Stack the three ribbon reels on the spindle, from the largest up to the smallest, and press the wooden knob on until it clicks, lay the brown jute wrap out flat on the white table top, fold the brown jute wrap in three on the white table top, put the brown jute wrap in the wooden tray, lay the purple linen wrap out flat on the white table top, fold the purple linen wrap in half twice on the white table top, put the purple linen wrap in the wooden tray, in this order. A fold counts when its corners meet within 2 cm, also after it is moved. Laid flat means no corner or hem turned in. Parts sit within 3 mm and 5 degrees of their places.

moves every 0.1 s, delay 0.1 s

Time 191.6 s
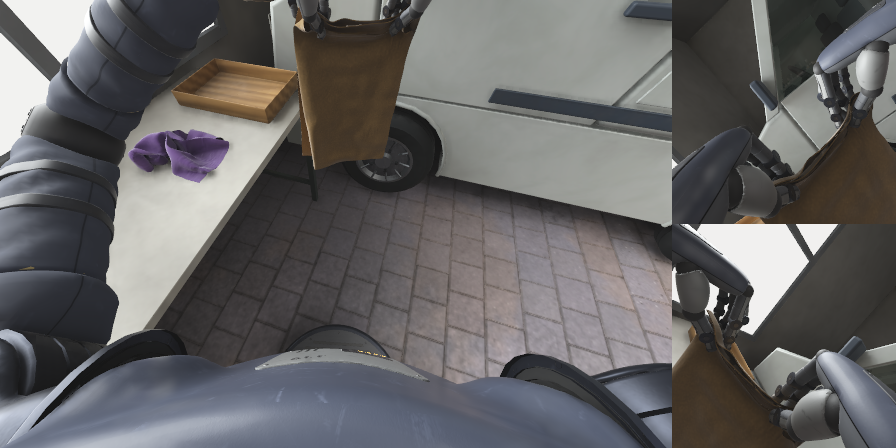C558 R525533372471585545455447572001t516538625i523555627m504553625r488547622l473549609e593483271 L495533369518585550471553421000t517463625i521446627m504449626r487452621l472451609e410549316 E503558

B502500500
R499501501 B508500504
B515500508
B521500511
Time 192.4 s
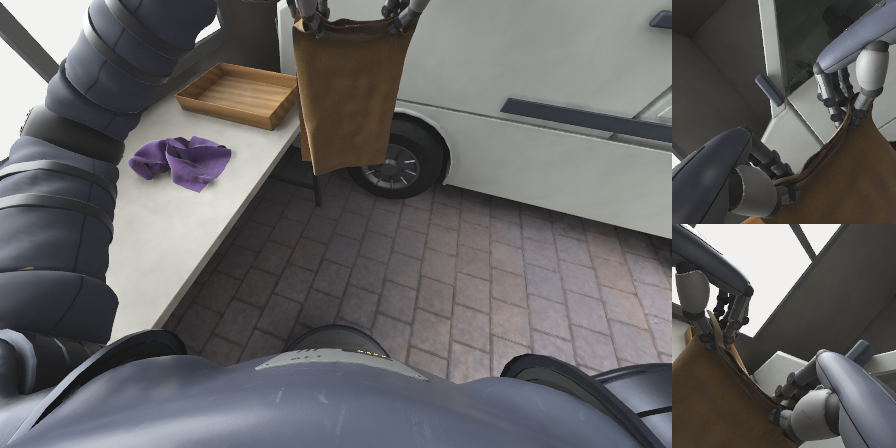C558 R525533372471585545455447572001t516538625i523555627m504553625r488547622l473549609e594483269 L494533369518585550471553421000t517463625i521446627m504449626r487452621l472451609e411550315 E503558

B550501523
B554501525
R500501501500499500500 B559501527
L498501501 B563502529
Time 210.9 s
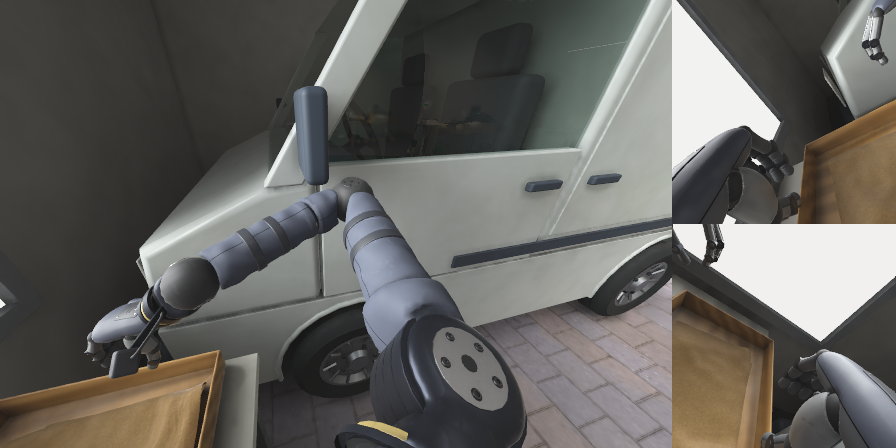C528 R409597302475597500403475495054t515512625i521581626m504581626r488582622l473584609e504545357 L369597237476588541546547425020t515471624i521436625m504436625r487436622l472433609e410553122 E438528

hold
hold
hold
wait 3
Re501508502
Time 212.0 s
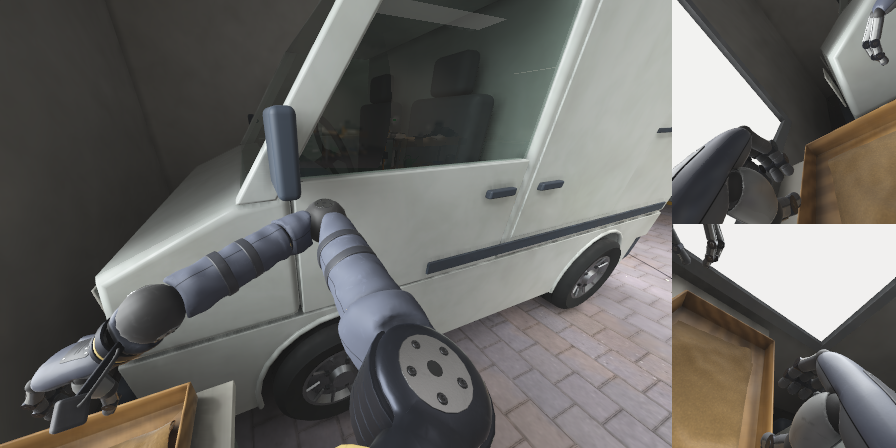C526 R404598296476597498404476488054t515512625i521581626m504581626r488582622l473584609e495550358 L368598228474588539551547428020t515471624i521436625m504436625r487436622l472433609e417554117 E434526

hold
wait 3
B495500500
B482500500
B470500502
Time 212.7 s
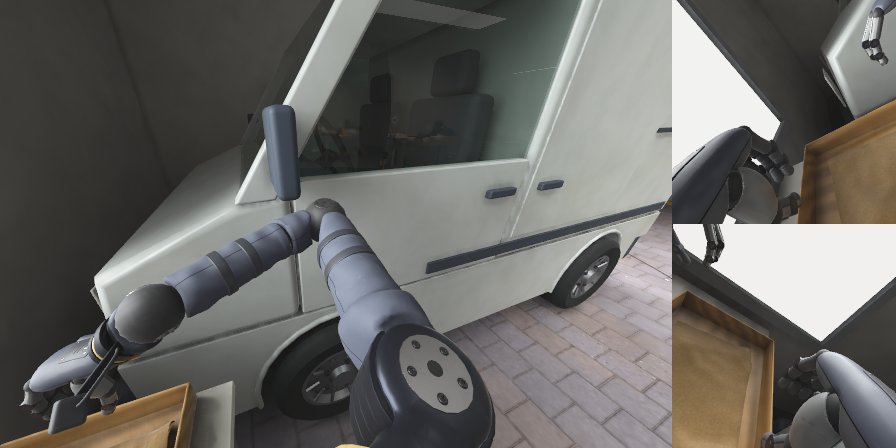C526 R404599296476597498404476488054t515512625i521581626m504581626r488582622l473584609e495549358 L368598228474588539552547428020t515471624i521436625m504436625r487436622l472433609e418554116 E434526

B468500506
B478499507
hold
hold
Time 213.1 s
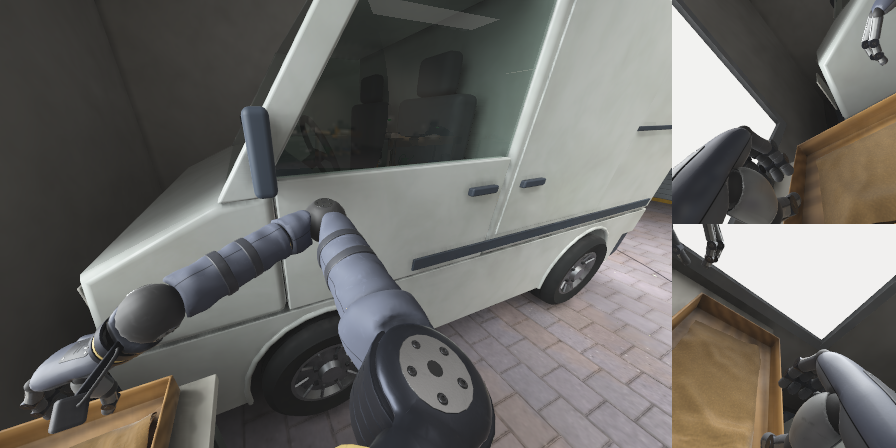C525 R403597296475597498404475488054t515512625i521581626m504581626r488582622l473584609e492550359 L368597228473588539551548428020t515471624i521436625m504435625r487436622l472433609e415554117 E434526

hold
hold
hold
hold
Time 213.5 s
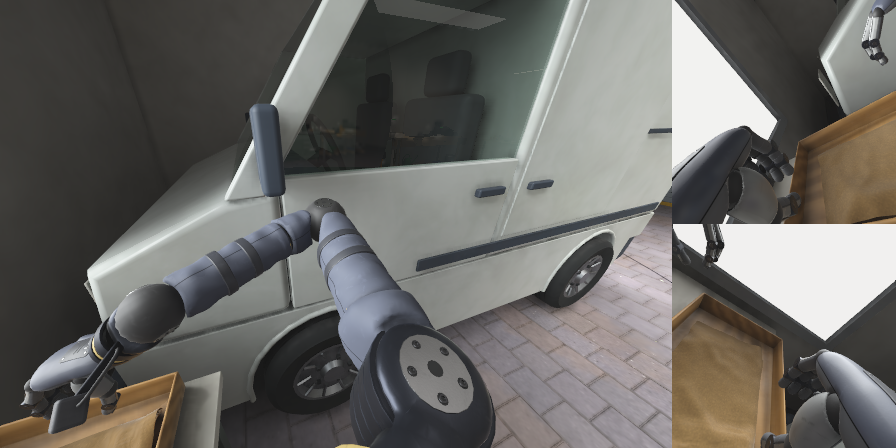C526 R404599296476597498404476489054t515512625i521581626m504581626r488582622l473584609e496549357 L368598228474588539552547428020t515471624i521436625m504435625r487436622l472433609e418554116 E434526

hold
hold
hold
hold
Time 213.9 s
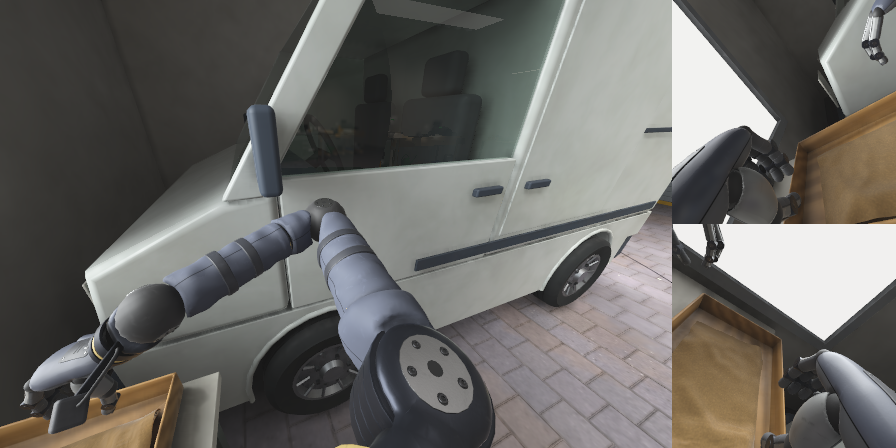C526 R404598296476597498404476488054t515512625i521581626m504581626r488582622l473584609e495549358 L368598228474588539552547428020t515471624i521436625m504435625r487436622l472433609e418554116 E434526

E505503
E524512
E554525
E587540
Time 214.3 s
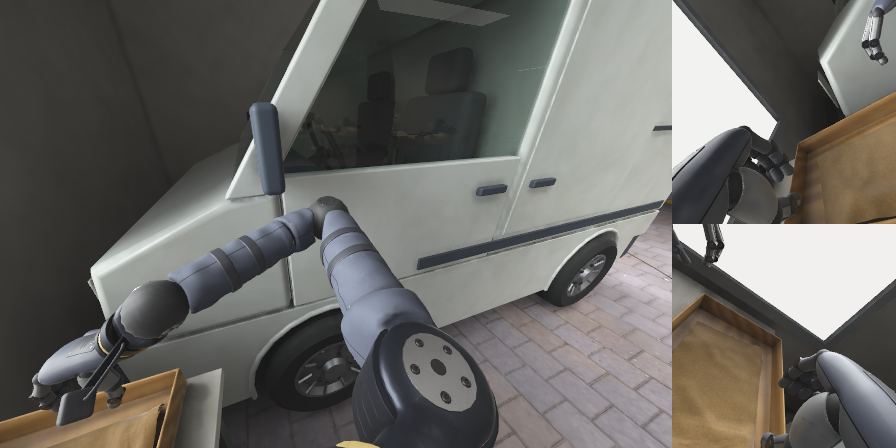C526 R406598298476597499403476491054t515512625i521581626m504581626r488582622l473584609e499549358 L368597232475588540549547427020t515471624i521436625m504435625r487436622l472433609e414554119 E436527

E616553
E636563
E646568
E644567
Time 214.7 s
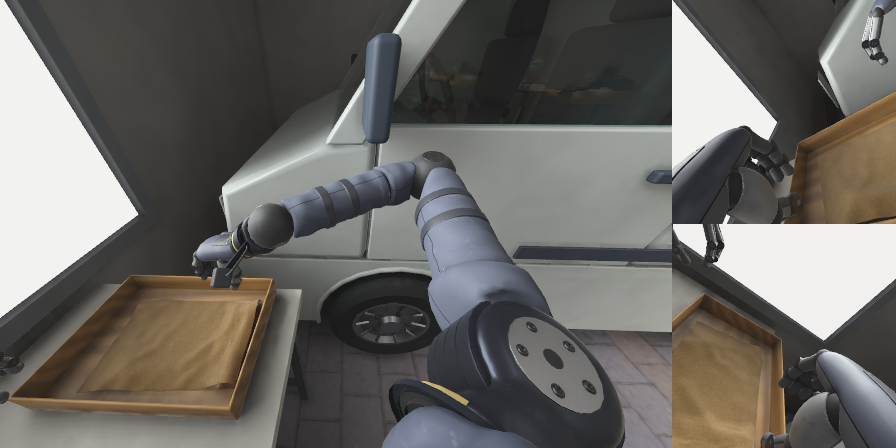C538 R446593334477597509409476534054t515512625i521581626m504581626r488582622l473584609e556544348 L384593290494588547513547413020t515471624i521436625m504435625r487436622l472433609e376549168 E461538

E631561
E607550
E575535
hold
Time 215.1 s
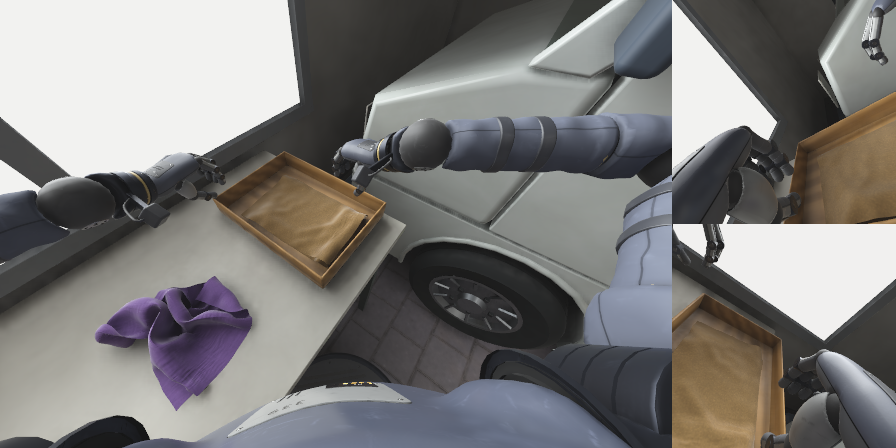C554 R514588350486597520443476579054t515512625i521581626m504581626r488582622l473584609e613539300 L438587348521588542462547420020t515471624i521436625m504435625r487436622l472433609e364543251 E495554

hold
hold
hold
hold
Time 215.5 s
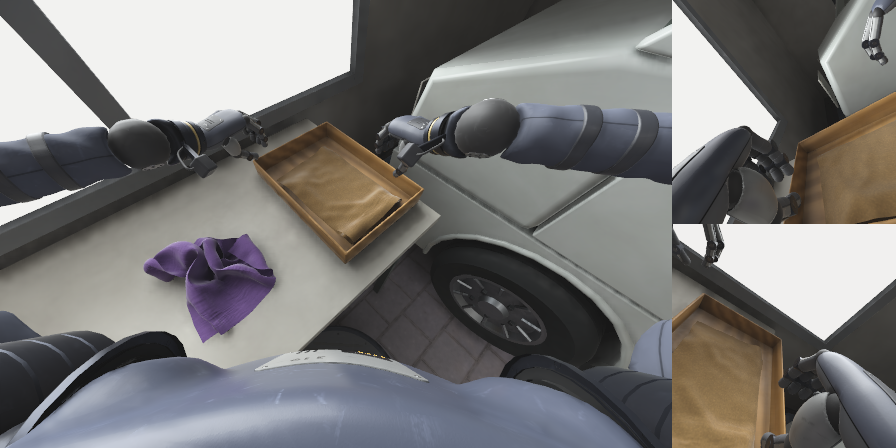C558 R531586348489597522455476586054t515512625i521581626m504581626r488582622l473584609e622537285 L455586357527588538451547426020t515471624i521436625m504435625r487436622l472433609e368542271 E503558

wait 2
R487504507498498499500 L499503505501501499500
R473509515496497498500 L499506511503503498500
R463513520495496497500 L498510518504504498500
R459515523495495497500e460498535 L497512521504504497500
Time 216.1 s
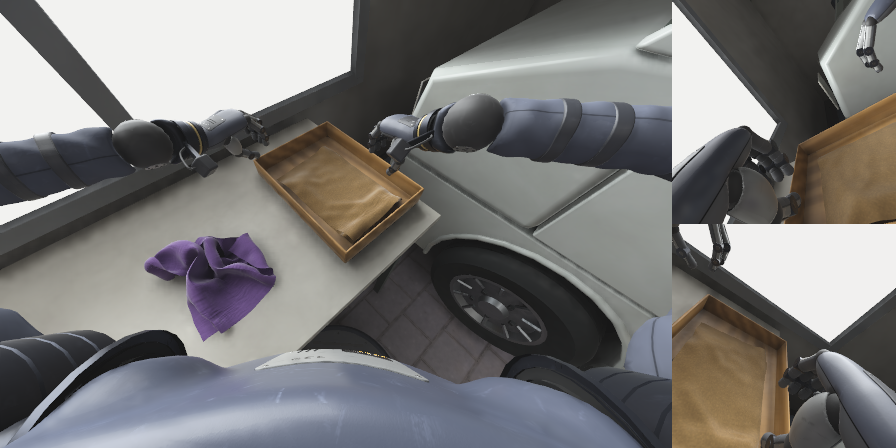C558 R526588351490598519453479585054t515512625i521581626m504581626r488582622l473584609e616537291 L455587360529587540450549428020t515471624i521436625m504435625r487436622l472433609e368543273 E503558

R459517524494494497500e457499533 L498512521504504496500
R461519523494494497500e457502529 L498511521505505496500
R464524523495494497500 L498511522505505497500
R467529524496494497500 L498512522505505497500
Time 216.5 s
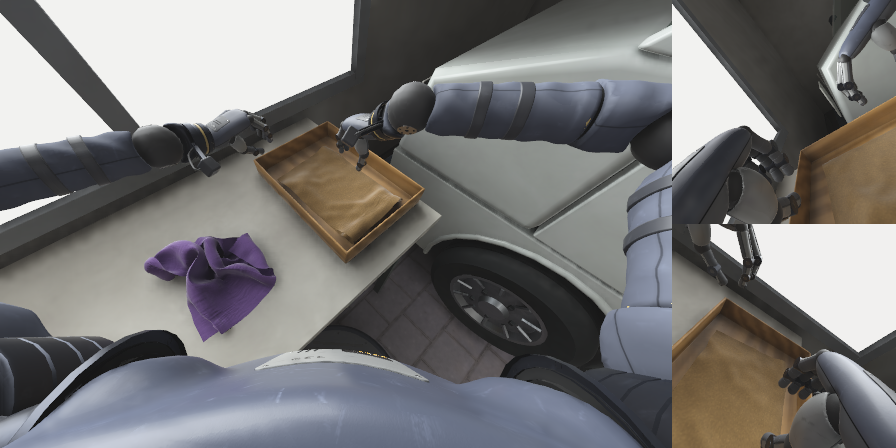C558 R508596361494599509445489583054t515512625i521581626m504581626r488582622l473584609e598537305 L455592369536583543448556435020t515471624i521436625m504435625r487436622l472433609e371547277 E503558

R473534524496494497500 L498511520505504497500
R479536522496494497500 L498510516504503497500
R485531517497495497500 L499507512503502498500
R489523513498497498500 L500504509502502499500
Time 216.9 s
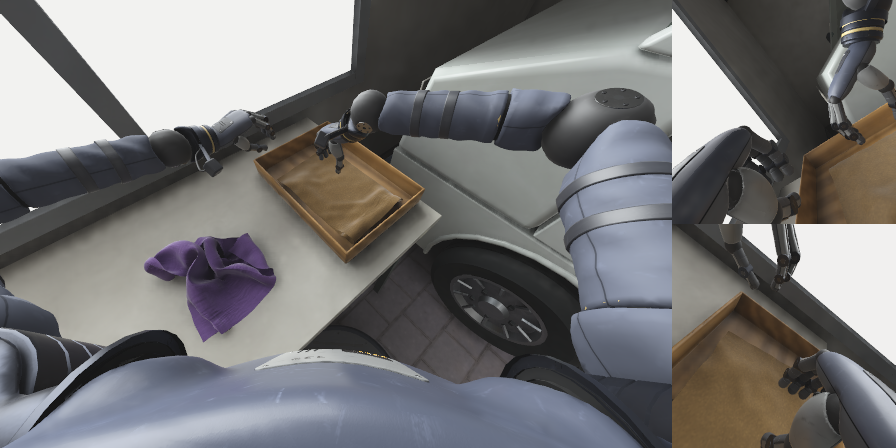C558 R496610371499600501437498577054t515512625i521581626m504581626r488582622l473584609e581545313 L454597377543578546447563443020t515471624i521436625m504435625r487436622l472433609e374553282 E503558

R495513507 L500501504501501499500
R499504502 L500500501
hold
hold
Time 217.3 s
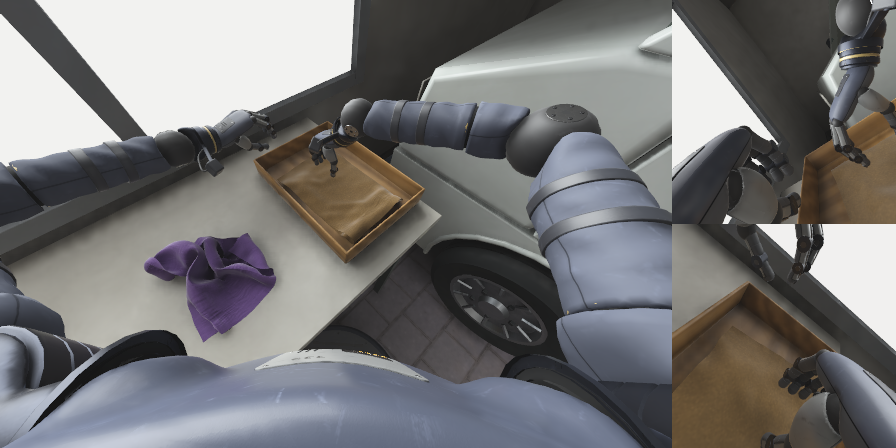C558 R493617374501600499435501576054t515512625i521581626m504581626r488582622l473584609e575550315 L454598380545577546447564445020t515471624i521436625m504435625r487436622l472433609e375554284 E503558

hold
hold
hold
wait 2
R501513501500499500500e498503500
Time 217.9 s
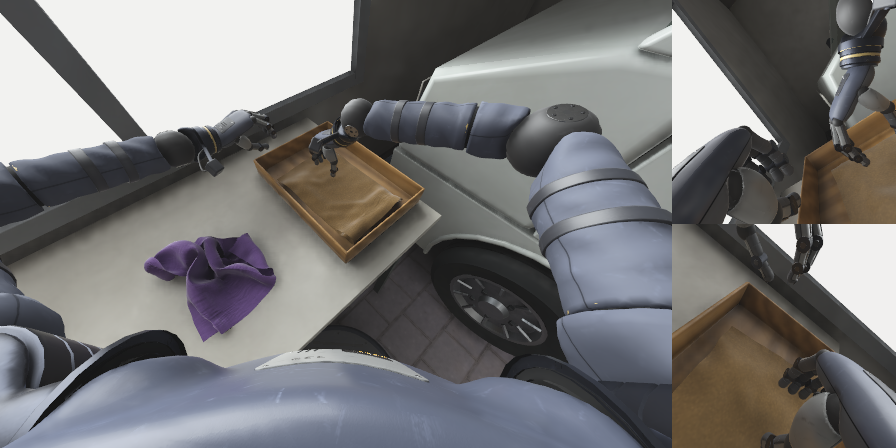C558 R493617374501600499435501576054t515512625i521581626m504581626r488582622l473584609e575550315 L454598380545577546447564445020t515471624i521436625m504435625r487436622l472433609e375554284 E503558

R501525501
R500527500
R500520500
R501510500
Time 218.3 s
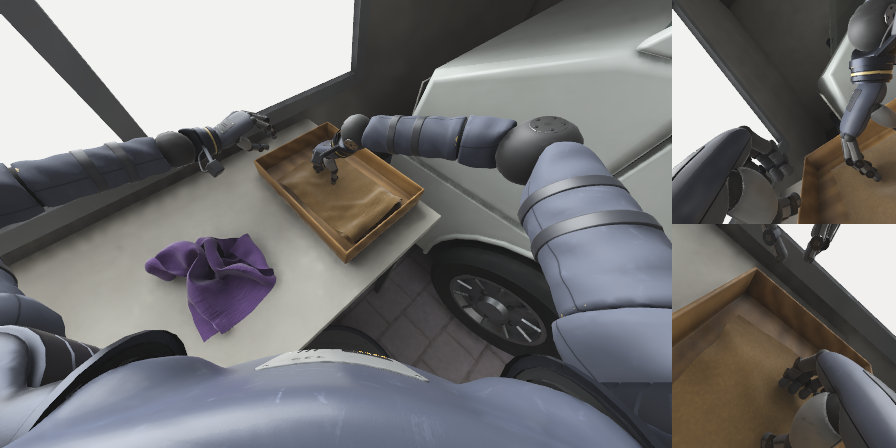C558 R493626375501600499434501575054t515512625i521581626m504581626r488582622l473584609e573554315 L454599380545577546447564445020t515471624i521436625m504435625r487436622l472433609e375555284 E503558

hold
hold
R501504500
Rt500505500i500496500m500496500r500496500l500496500
R502503499t500506500i500495500m500495500r500495500l500495500
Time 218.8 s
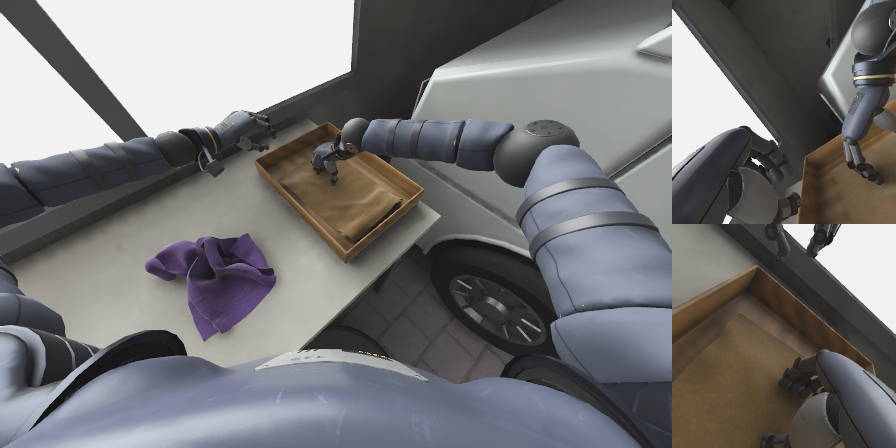C558 R493627375500600500434500575054t515512625i521581625m504581625r488582622l473584609e573555315 L454599380545576546447564445020t515471624i521436625m504435625r487436622l472433609e375555284 E503558

R503502498t500506500r500495500
R503502497t500505500i500495500m500495500r500495500l500495500
R503502497t500505500i500495500m500495500r500495500l500495500
R503502497i500495500m500495500r500495500l500495500
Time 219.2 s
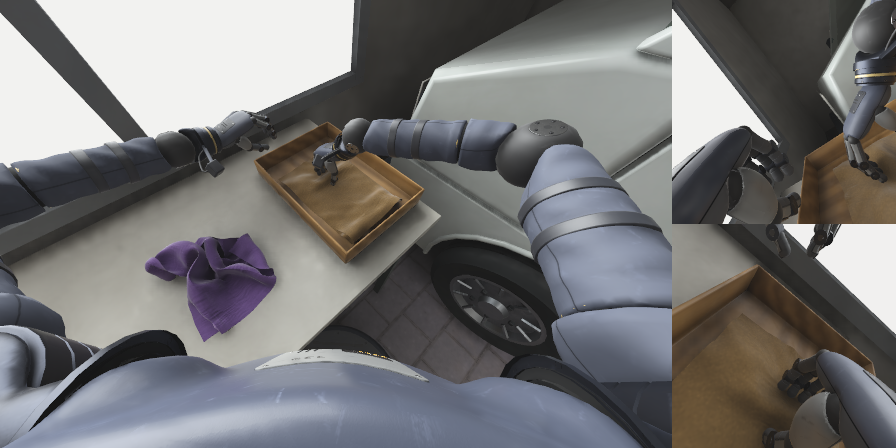C558 R494627374500600500434500575044t515517625i521576626m504576625r488575622l473577609e574555315 L454599380545577546447564445020t515471624i521436625m504435625r487436622l472433609e375555284 E503558

R503502497t500505500i500495500m500495500r500495500l500495500
R503502497t500505500i500494500m500495500r500495500l500495500
R503502497t500505500i500494500m500495500r500495500l500495500
R503502497t500505500i500494500m500495500r500495500l500495500
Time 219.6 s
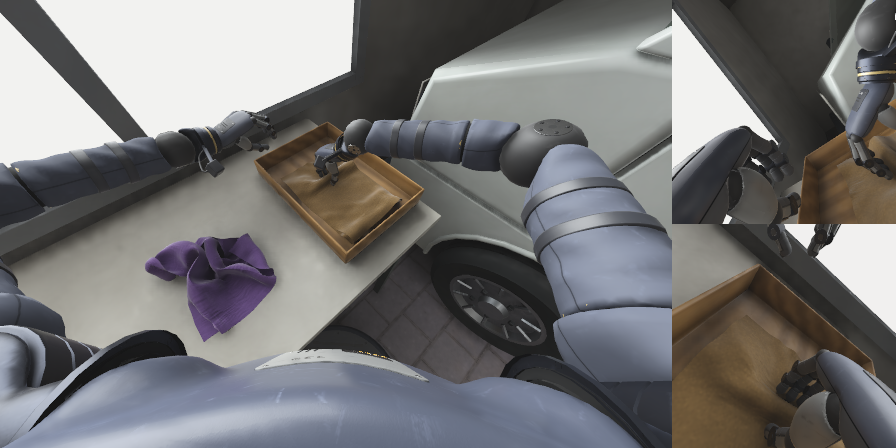C558 R494627373500600500434500575033t515522625i521571626m504570625r488569622l473571609e575555315 L454599380545577546447564445020t515471624i521436625m504435625r487436622l472433609e375555284 E503558

R503502498t500505500i500494500m500495500r500495500l500495500
R503502498t500506500i500494500m500495500r500495500l500495500
R503502497t500506499i500493499m500495500r500495500l500495500
R503503497t500506499i500493499m500495500r500495500l500495500
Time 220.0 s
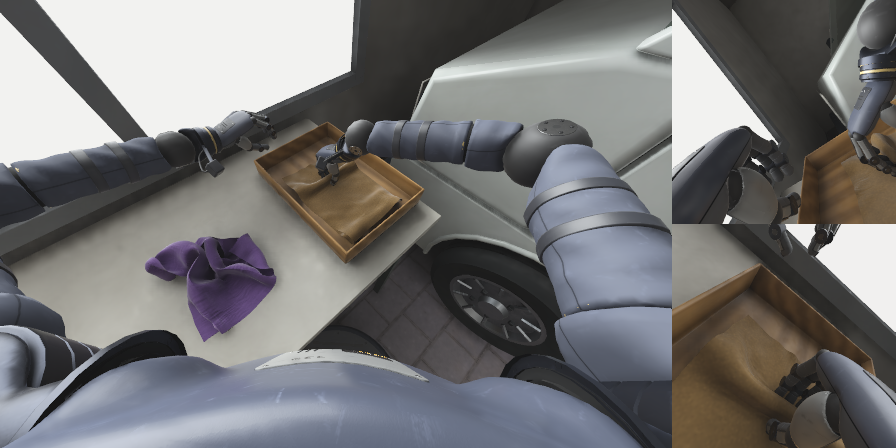C558 R495627372500600500434500575022t515528625i521565626m504564625r488563622l473565609e577555314 L454599380545577546447564445020t515471624i521436625m504435625r487436622l472433609e375555284 E503558

R503502497t500506500i500493500m500495500r500495500l500495500
R503502497i500495500m500495500r500495500l500495500
Rt500505500i500494500m500495500r500495500l500495500
R503503497t500507499i500492499m500495499r500494500l500495500
